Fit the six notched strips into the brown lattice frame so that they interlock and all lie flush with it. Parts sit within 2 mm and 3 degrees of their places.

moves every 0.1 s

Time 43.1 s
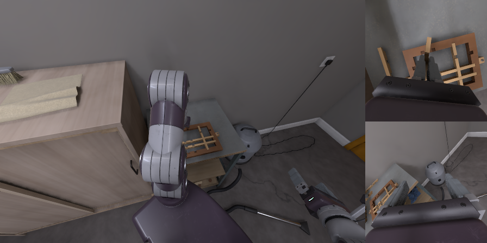C549 R612627289528545585587524458094e563543221 L502658375507590543599500485011e493548313 E547549

L501505490506489500500
L501504491507490500500e503512480
L503503492508491499500e505504494
L504505492510490500500e509502502
L505509491515487500500e515508506
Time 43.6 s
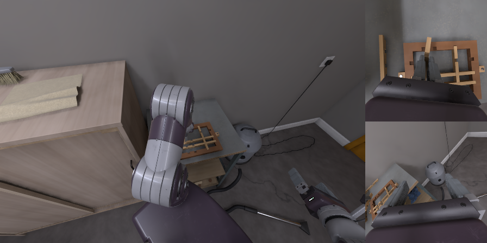C549 R612627289528545585587524458094e564543221 L503661371498583555600500504011e496553306 E547549

L504513489517486501500e521515512
L503514489513488501500e525517517
L501514491507491501500e522514517
Re501501501 L500510495503495501500e516510514
L500506498501498500500e507506508
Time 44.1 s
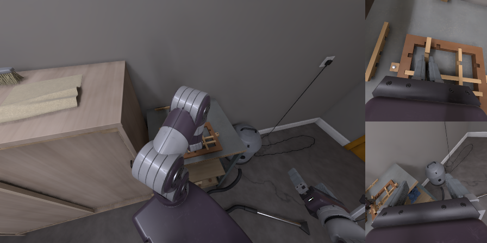C549 R612628289528545585587524458094e564543221 L504669366484571568597500523011e506560313 E547549

Le502502503
hold
hold
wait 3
L499500500
hold
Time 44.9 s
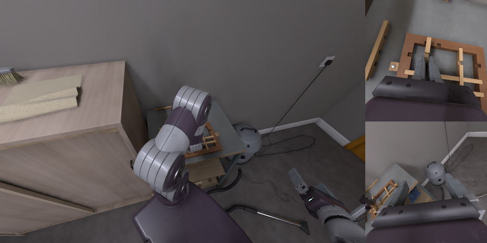C549 R612628289528545585587524458094e564543221 L504669366484571569597499523011e506561314 E547549

hold
hold
Re496503498 L499502500e498503497
L497504501
L497507501
L499508500
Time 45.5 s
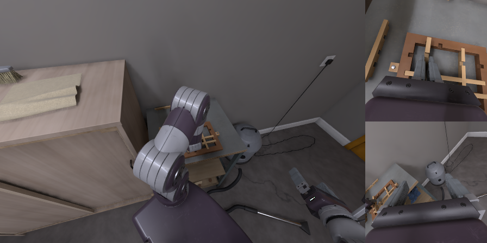C549 R612626289528545585587524458094e563542221 L503670367484571568597499523011e506561315 E547549

L500508500
L500507499
L500506499
L500505500
L500506500
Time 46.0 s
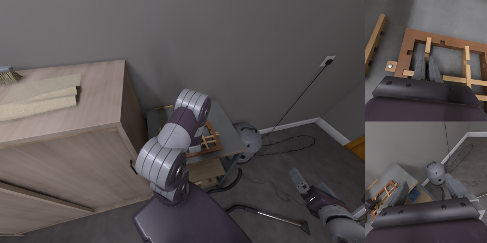C549 R612626289528545585587524458094e563542221 L503674367484571569597499523011e507565317 E547549

L500505499
hold
hold
hold
L500501499499500500514
hold
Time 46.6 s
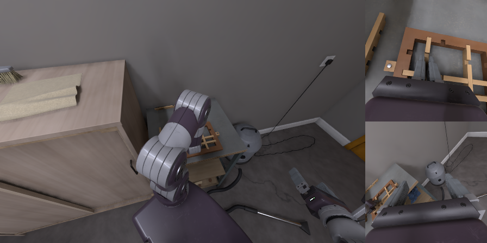C549 R612626289528545585587524458094e563542221 L503675367484571569597499524017e508566318 E547549

L500499500
L500497500
L499495499
L499493500
L499488501500499500500
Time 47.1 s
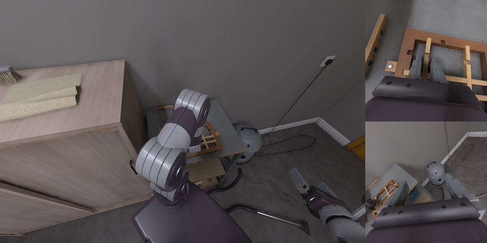C549 R612626289528545585587524458094e563542221 L503674367484571568597499523025e507564317 E547549

L498483504499497499500
L495481513498492497500
L490483523497485495500
L484486536497476493500
L481488546497469490500
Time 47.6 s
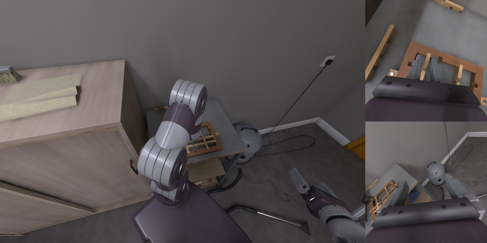C549 R612626289528545585587524458094e563542221 L499665377475575561589494544025e504557319 E547549

L480491552497466488500
L479492554499465487500
L480494554501464487500
L480495555503463487500
L481498555505464488500
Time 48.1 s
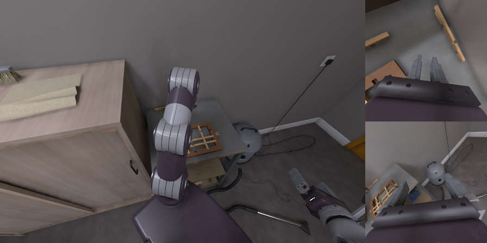C549 R612626289528545585587524458094e563542220 L489662406462584538541478589025e501560339 E547549

L481501554506465489500
L483504550507467490500
L485507543508472492500
L489510533507479495500
L492510523506485497500
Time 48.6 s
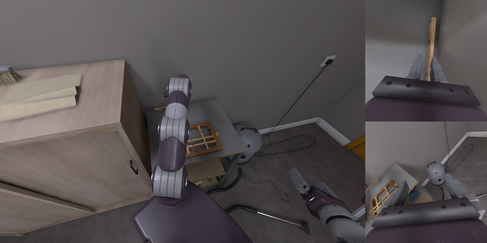C549 R612626289528545585587524458094e563542220 L481665431460588526485466593025e497580356 E547549

L495508512504491499500
L498505503
L500502499
L501500499501500500500
hold
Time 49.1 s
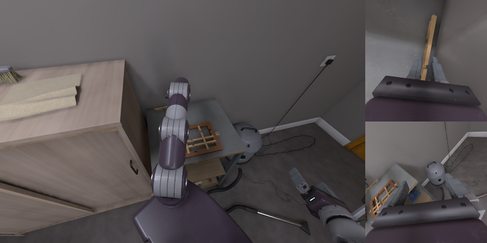C549 R612626289528545585587524458094e563542220 L479668434459588525477463590025e497585359 E547549

L500499499
hold
hold
L500497498
hold
L500498498
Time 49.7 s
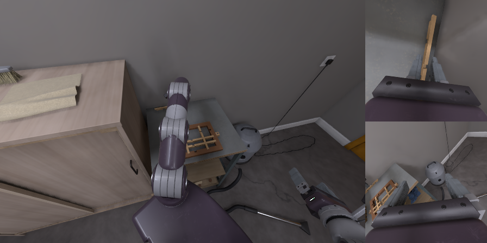C549 R612626289528545585587524458094e563542220 L479667434459588526477463590025e497585358 E547549

hold
hold
L499500499
L499502500
L498505502
L497506502501500500500
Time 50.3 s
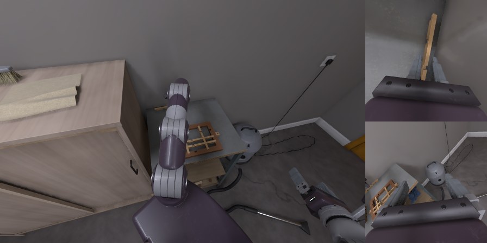C549 R612626289528545585587524458094e563542220 L479669435459588525477463590025e497587359 E547549

L496508502
L495508502
L495507502
L496507501
L497506501
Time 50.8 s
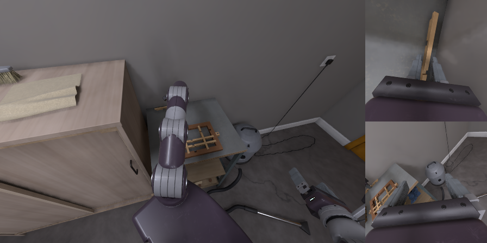C549 R612626289528545585587524458094e563542220 L477674437459587526477463590025e496591360 E547549

L498503501
hold
L500499499
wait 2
L500499499500500500475
hold
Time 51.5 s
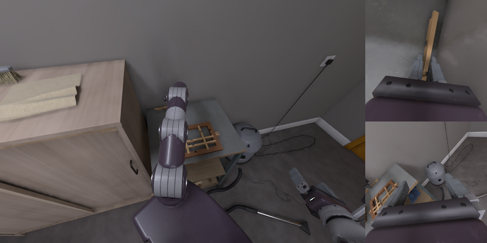C549 R612626289528545585587524458094e563542220 L476675437459587526477462590011e495592361 E547549

hold
hold
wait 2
L500494497
L500489496
L501483495
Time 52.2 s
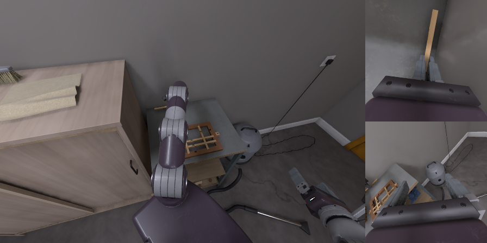C549 R612626289528545585587524458094e563542220 L476673436459587526477462590011e495590360 E547549

L503479493501498499500
L506473490502493495500
L510468486503487491500
L514467482504480487500
L518470478505474485500
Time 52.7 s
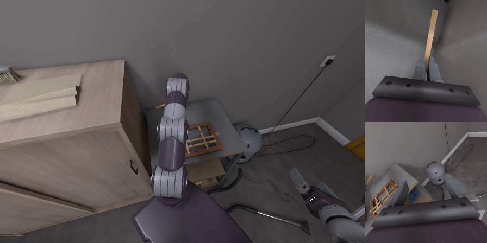C549 R612626289528545585587524458094e563542220 L481659431465591524457462582011e496577355 E547549

L521479475504470483500
L522487474504468482500
L522492473503467483500
L522495473502467483500
L523496472501466484500
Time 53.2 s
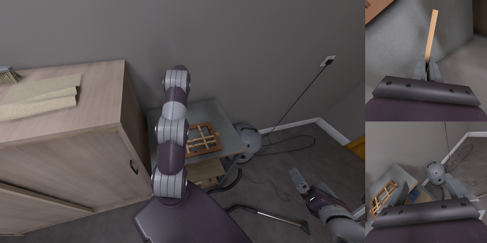C549 R612626289528545585587524458094e563542220 L492653418483597516411478539011e496566347 E547549

L522496472501465484500
L521497473500465485500
L521497473498465486500
L520498473497465486500
L520500473497465487500
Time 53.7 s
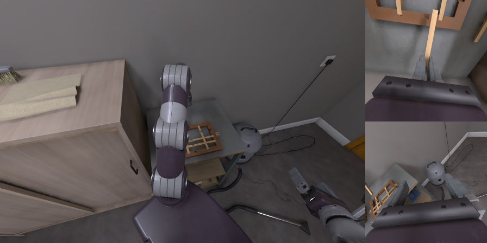C549 R612626289528545585587524458094e563542220 L503652404501600510403503477011e496558340 E547549

L518502473496465488500
L518503473495465488500
L517505475495465488500
L516507475494465488500
L515508475493465489500
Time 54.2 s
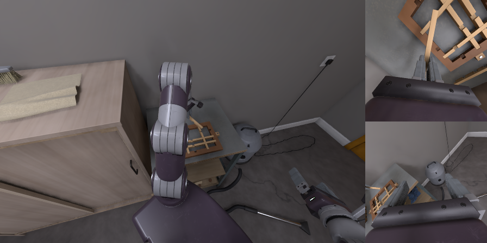C549 R612626289528545585587524458094e563542220 L512654391517598507439517423011e495553334 E547549

L515509475492465490500
L514510475492465490500
L512511476492465490500
L510515479492468491500
L508518482492473493500
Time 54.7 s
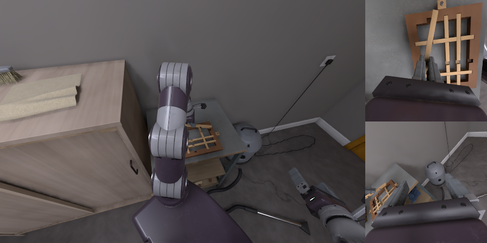C549 R612626289528545585587524458094e563542220 L519661379530595508500509400011e496552331 E547549

L506517487494480495500
L505514491496486496500
L503510494498492497500
L501506497
hold
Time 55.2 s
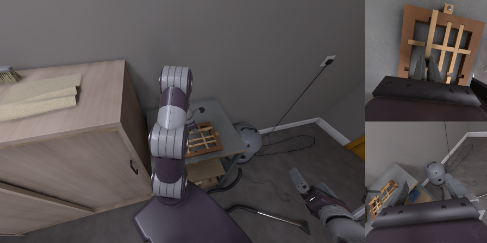C549 R612626289528545585587524458094e563542220 L521668374534594509523501403011e496556333 E547549

hold
L500499499
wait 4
L500500500
hold
hold
hold
L499501500500499501500
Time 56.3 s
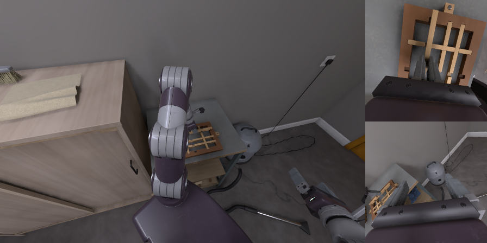C549 R612626289528545585587524458094e563542220 L521669375534594509523501403011e496556333 E547549

L498503501
L498504501
L499504500500499500500
L500504499
L500502499500500500500
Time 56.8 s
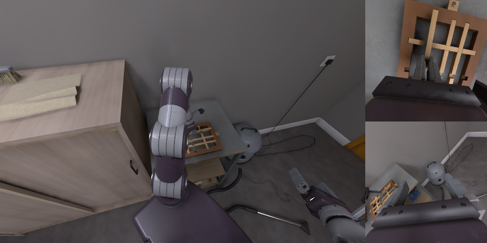C549 R612626289528545585587524458094e563542220 L520672375533594509525501403011e496558335 E547549

hold
hold
L500501499
L500502499
L500503499
L500504500
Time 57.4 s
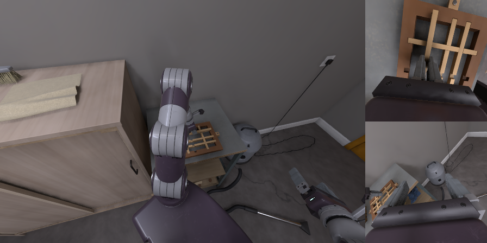C549 R612626289528545585587524458094e563542220 L520673375533594509524501403011e496559335 E547549

L500505500
L500505499
L500507499
L500507499
L501503500
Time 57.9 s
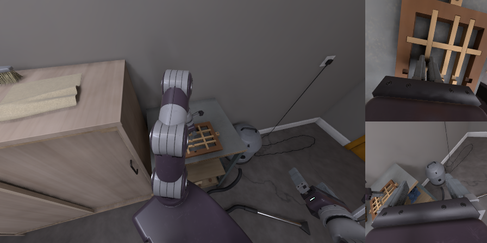C549 R612626289528545585587524458094e563542220 L520675375533594509524500403011e496560337 E547549

hold
hold
hold
L500500500500500500519
L500499500
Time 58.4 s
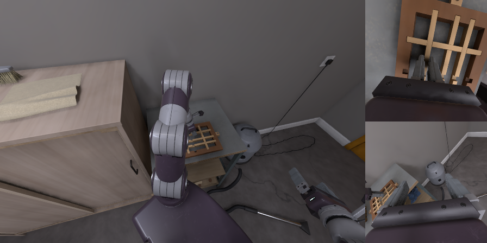C549 R612626289528545585587524458094e563542220 L520676375533594509524501403028e496561337 E547549

L501498499
L500497499
L500495499
L500492499
L501487498
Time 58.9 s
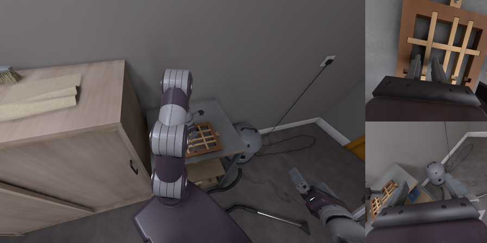C549 R612626289528545585587524458094e563542220 L520674375533594509525501403030e496559336 E547549

L503482498500501500500
L511478495500504500500
L521476491500507500500
L532474486500510500500
L540474481500513500500
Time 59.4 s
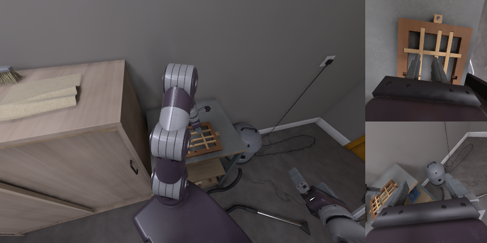C549 R612626289528545585587524458094e563542220 L529662372534594506515501401030e500552329 E547549

L544476475499516500500
L546478472499517500500
L545482468499517500500
L543486466500516499500
L535491469500514499500
